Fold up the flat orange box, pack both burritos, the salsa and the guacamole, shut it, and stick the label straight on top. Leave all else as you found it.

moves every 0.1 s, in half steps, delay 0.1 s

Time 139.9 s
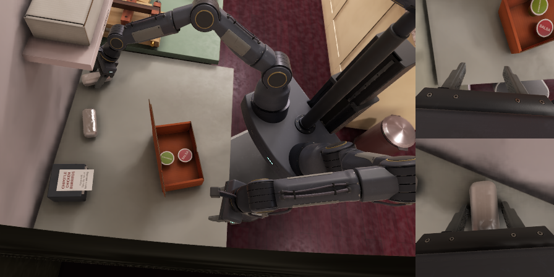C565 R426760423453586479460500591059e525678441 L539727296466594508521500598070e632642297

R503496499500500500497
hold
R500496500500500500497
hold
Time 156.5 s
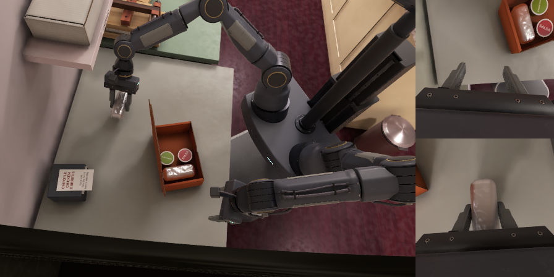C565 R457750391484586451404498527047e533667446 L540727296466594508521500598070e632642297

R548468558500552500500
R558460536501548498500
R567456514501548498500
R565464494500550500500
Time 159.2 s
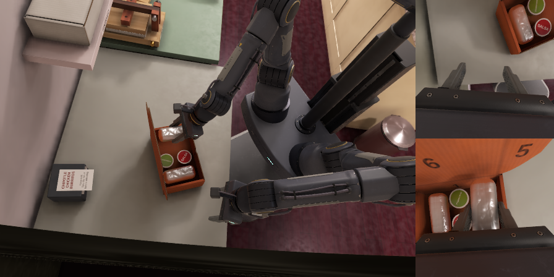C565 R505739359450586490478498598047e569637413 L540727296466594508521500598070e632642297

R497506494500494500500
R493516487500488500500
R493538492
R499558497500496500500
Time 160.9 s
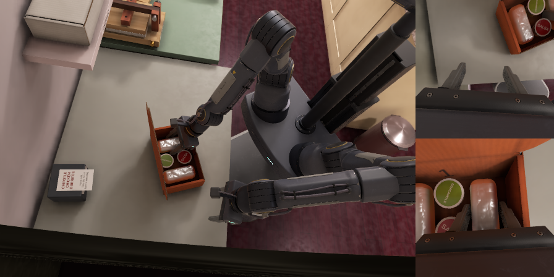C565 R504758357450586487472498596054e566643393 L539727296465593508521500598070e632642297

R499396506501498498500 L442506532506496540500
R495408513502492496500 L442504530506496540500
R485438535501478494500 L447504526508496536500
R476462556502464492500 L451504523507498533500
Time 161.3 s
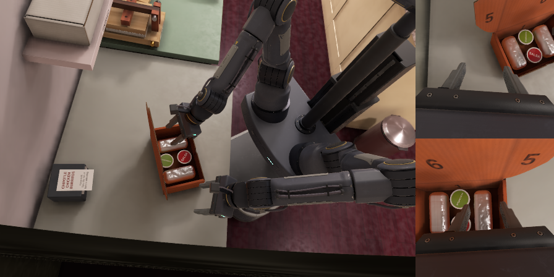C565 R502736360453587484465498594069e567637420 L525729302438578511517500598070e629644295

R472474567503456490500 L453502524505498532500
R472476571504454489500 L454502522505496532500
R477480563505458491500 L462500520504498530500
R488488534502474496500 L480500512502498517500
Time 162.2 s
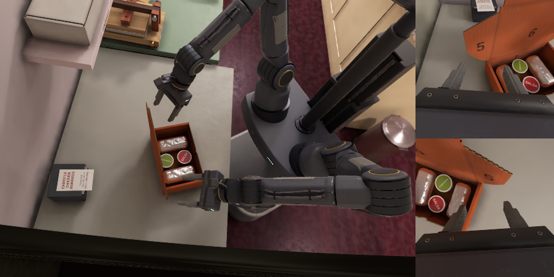C565 R496731376468591472434500575070e566639436 L514730307420559512515500599070e623648291

R501498494 L503498495 B499500498
R498498483500498500500 L504498484500498500500 B497499494
R496498470500496500500 L505498473500496500500 B494498490
R494500460500494500500 L508498465500494500500 B492498486
R494500453500492500500 L510498457500492500500 B491498482
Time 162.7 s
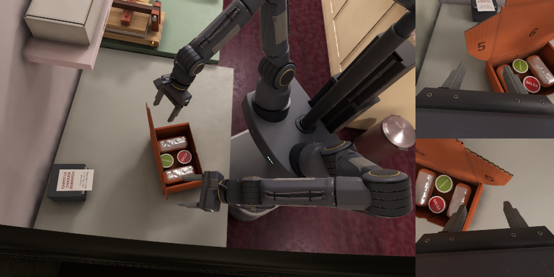C565 R496731376468591472434500575070e566640437 L514729307420559512515500599070e624648291

R491498450500492500500 L509498455500492500500 B490498481
R489498453500494500500 L507500458500494500500 B490498482
R492498457500494500500 L508500461500494500500 B492498484
R496498466499494502500 L506498469 B494498487
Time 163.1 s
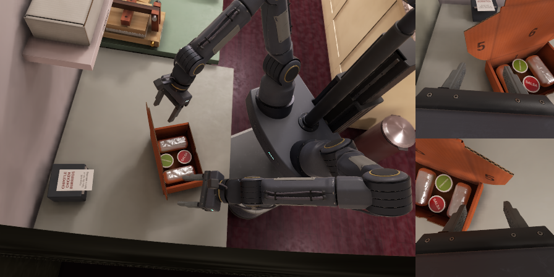C565 R496731376469591473434500575070e567642438 L514730307420559512515500599070e625649291

R496500477 L503498479499496502500 B495498491
hold
R501498498500500500500
R500498500
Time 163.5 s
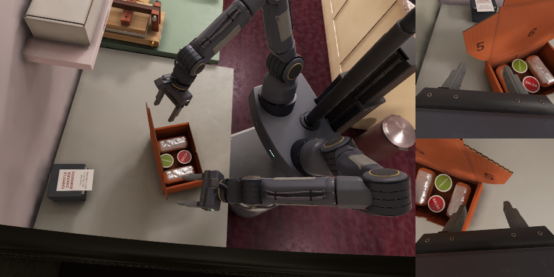C565 R496731376468591472434500575070e567642439 L514729308420559512515501599070e625650292

hold
hold
hold
hold
R467500489 L461498492500502500500
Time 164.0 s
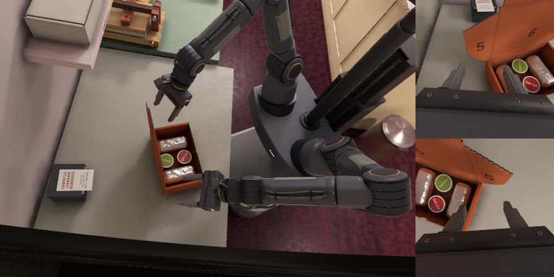C565 R496731376468591473434500575070e567642438 L514729307420559512515501599070e625650292

R438500475500502500500 L426498489
R445502468 L431502501
R476498469 L463498518
R500494475 L488494523
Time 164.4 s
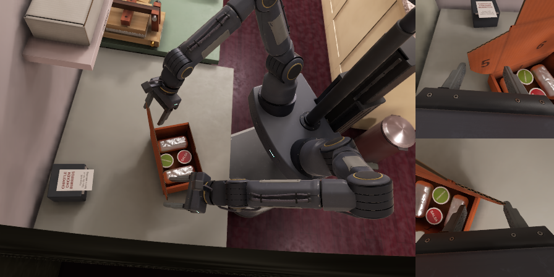C565 R486732371469591473435500576070e560646434 L503730306420559513516500599070e616654291

R508496481499502502500 L497496519
R509498487 L501498514500498500500
R513498489497504501500 L507498517500496500500
R521498491497508501500 L511500522500492500500
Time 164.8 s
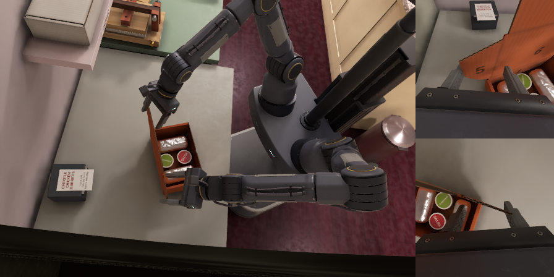C565 R486731369467591474437500577072e560646431 L501730309420559511514500599072e614652295

R528498490500514500500 L518500526502488501500
R534498484500520500500 L521500532501482498500
R536498481498522499500 L520502538501478498500
R530498482497516501500 L518502546500474500500
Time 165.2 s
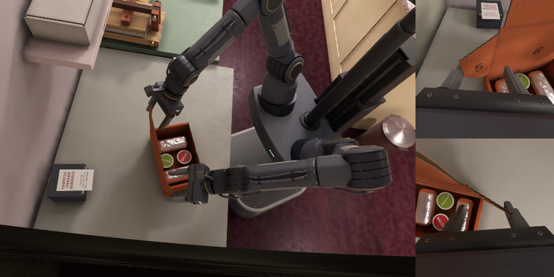C565 R491731368464591479448500586071e565643428 L505729311419559500500500600072e612643314

R520502488500512500500 L515504543501472498500
R515500490500508500500 L506502542501472498500
R512500491500508500500 L500502541500472500500
R512500491500508500500 L493500537500474500500
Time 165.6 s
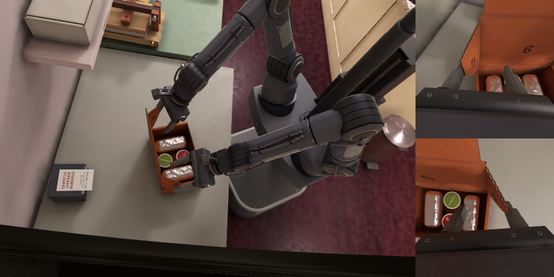C565 R495731365462591482456500590070e567642425 L507730320421559483479500598071e609641345

R512500491500508500500 L491498529500480500460
R513500489500508500500 L496496507499488502460
R512500486500510500500 L506496485499496502460
R512500482500512500500 L512498474500502500460
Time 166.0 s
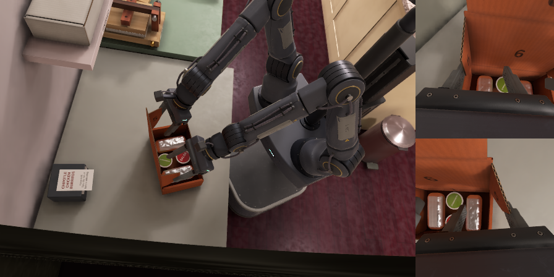C565 R496731364461591484461500592070e568641423 L506730324424559473467500595063e608645359

R511500481500514500500 L512498474500504500460
R510500478498514499500 L511498476499502502466
R508498477498514499500 L510498478
R504498480500514500500 L507498488500502500500
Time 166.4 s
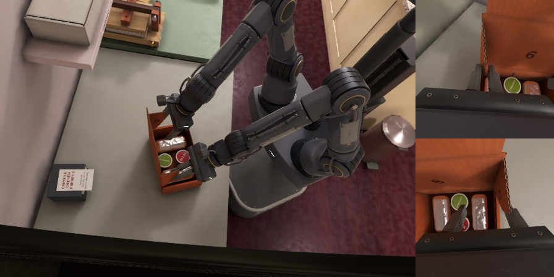C565 R499731359460591488472500596070e569642417 L508730317423559474468500595003e608642350

R505500482501512503500 L507498495501500503500
R512506491496508511500 L511506501496500516500
R518514501492502523500 L518510505492500532500e486506476
R520518504491500529500 L517510507492500532500e478510479
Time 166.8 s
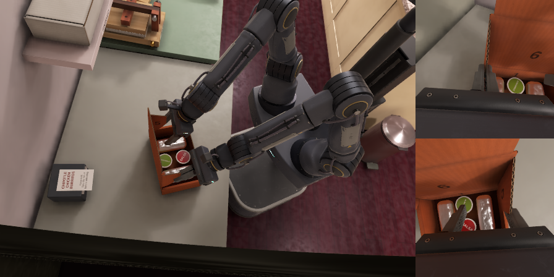C565 R499732356455589491480500598070e571641413 L509730317420554474469500595002e608642348

R520520504492500532500 L511508504493500526500
R519526503493498530500 L510508503494500524500
R517524502493498526500 L511508504494502524500
R512512502494500515500 L513512505491500529500
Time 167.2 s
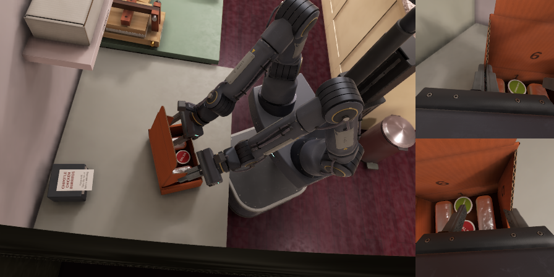C565 R503736357437576486479501598070e584639404 L512733317411535471468499595002e603645346

R508500502497500505500 L515516506491500534500
R501498503 L511512506492500523500
L505506503
hold
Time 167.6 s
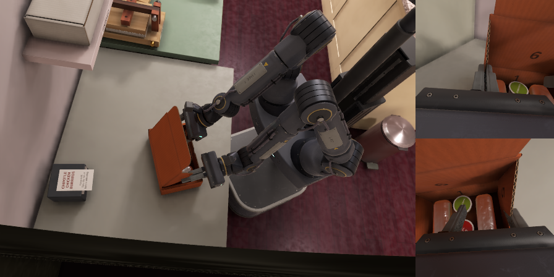C565 R504738358432572484479502598070e592641395 L514735318406514469469498595002e592653349

hold
R534508512503494499479
R563514526507486499500
R557496529514476496500
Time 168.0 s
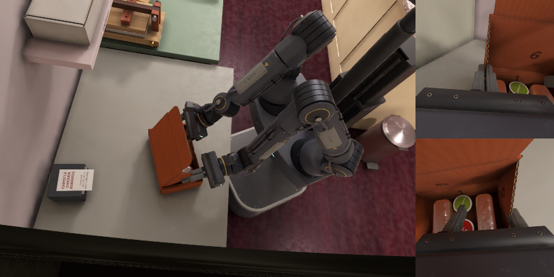C565 R508740359433572483476501597070e599640393 L514736318406514470469498595002e592653349

R531470526517468493500
R513452530516466491500
R512444525519464490500
R513436518522460489500
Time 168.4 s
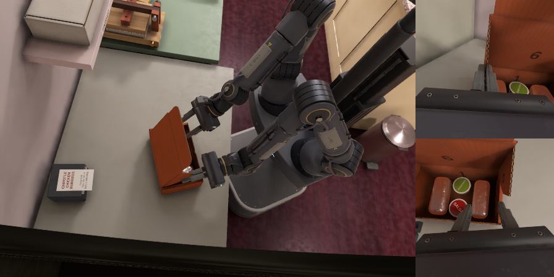C565 R515735364440577478457493590049e590634416 L514736318406515470469498595002e592653349

R513434509524456490500
R511426501526450489500
R509422491527446488500
R509416487528444486500
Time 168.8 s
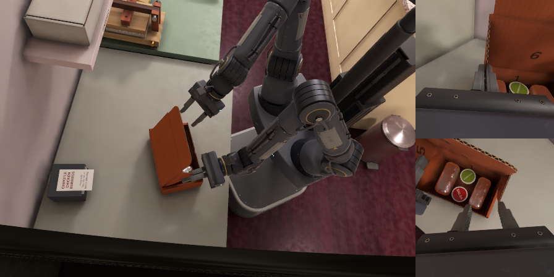C565 R517718367456586474427482566049e585635439 L514736318406515470469498595002e592653349

R508412486530442487500
R501418485530444487500
R489428478530444487500
R463454459530444487500
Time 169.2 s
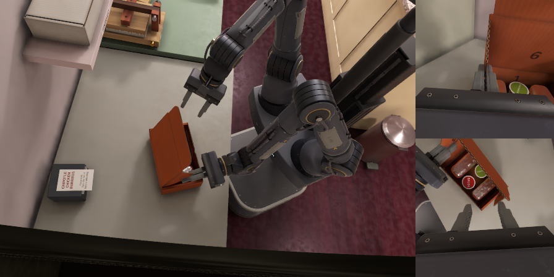C565 R517699363476595480405481525049e579636434 L514736318406515470469498595002e592653349

R439480444529446489500
R435498444524456490500
R442504452520466493500
R444504456517468493500
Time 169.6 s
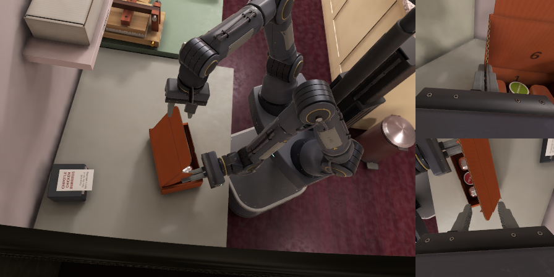C565 R505695352490599492401489486049e562647411 L514736318406515470469498595002e593653349

R463504468511478497500
hold
hold
R502498501
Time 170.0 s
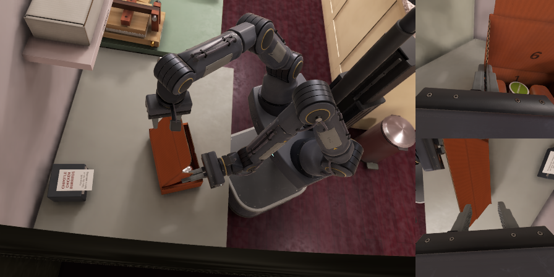C565 R499696347494600498404494473049e557654402 L514736318406515470469498595002e593653349

R500500500502500501500
hold
hold
R503520504
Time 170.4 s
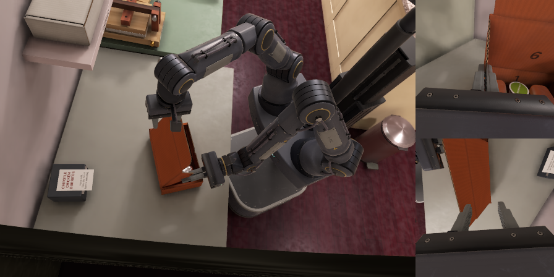C565 R499696347494600498404493473049e557655402 L514736318406515470469498595002e593653349

R504540505499502502500
R520536509
R534522512
R540518510
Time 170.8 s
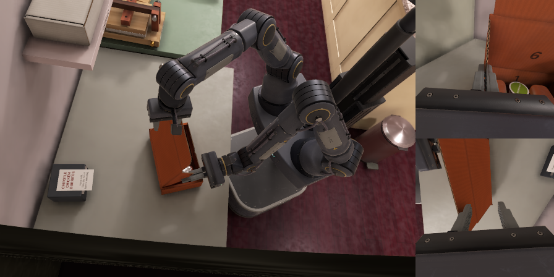C565 R500702348493600498404493474049e558652406 L514736318406515470469498595002e593653349

R537526511
R530534507
R524540506 L500496500501500498500
R516546504
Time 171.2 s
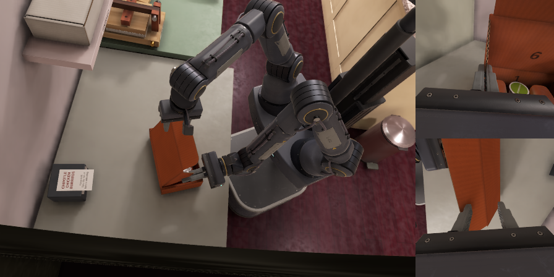C565 R507708350492600498404492474048e562647412 L514736318406513470469498595002e592654349

R508544502
R500540500
R496536498
R492532498
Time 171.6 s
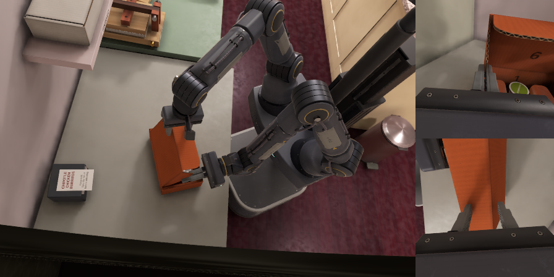C565 R508716350493600498404492474048e561648412 L514736318406514470469498595002e592654349

R490528497
R495520497
hold
hold
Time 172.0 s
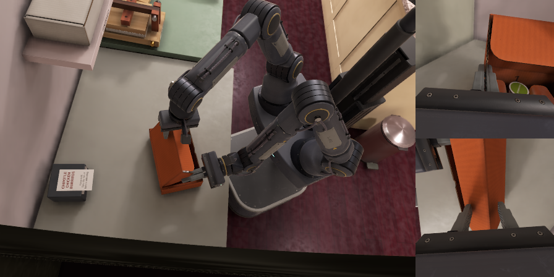C565 R506720350493600498404493474049e560649411 L514736318406514470469498595002e592653349

R500504500
L502498501500500500520
hold
hold
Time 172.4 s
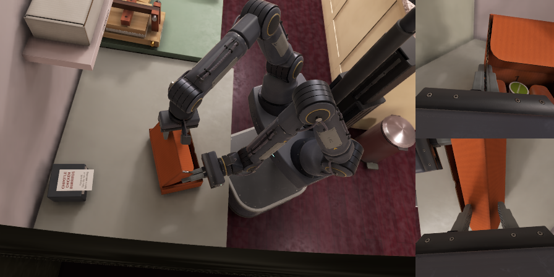C565 R506720350493600498404493474049e560649411 L514736318406514470469498595009e592653349

hold
hold
hold
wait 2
L508498502
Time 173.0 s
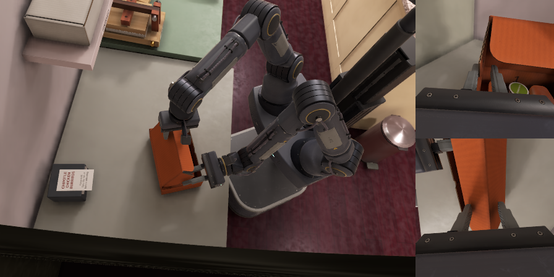C565 R507720350493600498404493474049e560649411 L514735318406514470469498595022e592653349

L535494508
R502504501 L560488510
R510512503 L556488481
R519524506 L542488441
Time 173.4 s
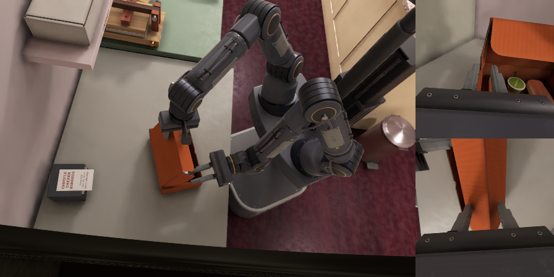C565 R507721350493600498404493474049e560649411 L524734318406514470470498595022e596650348

R521530507 L531490419
R526538507501500503500 L529492422e504496447
R529548509498500512500 L518494455
R521540507493500526500 L507496483
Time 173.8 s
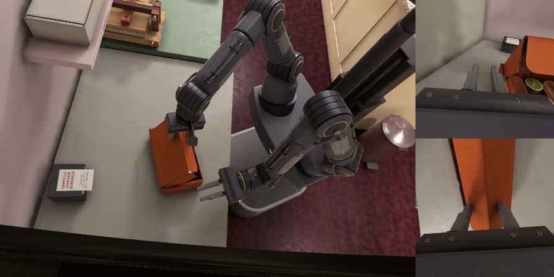C565 R512727351487599496404486474050e564645414 L529732303406514470470498595022e597648337

R517536507492500532500
R513534505492500532500
R511530506494500528500
R509528505493500526500e535486485
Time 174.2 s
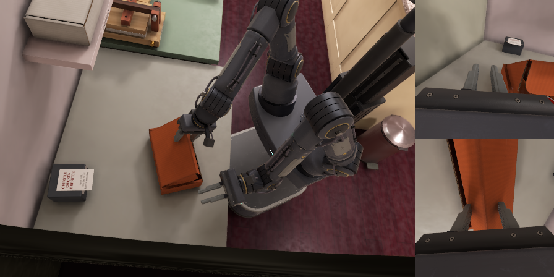C565 R515733352464593490410463476050e572640416 L529732303406514470469498595022e597648337

R507524504495500522500e533490482
R507520504496500516500
R508516502499500506500
R508512502503500495500
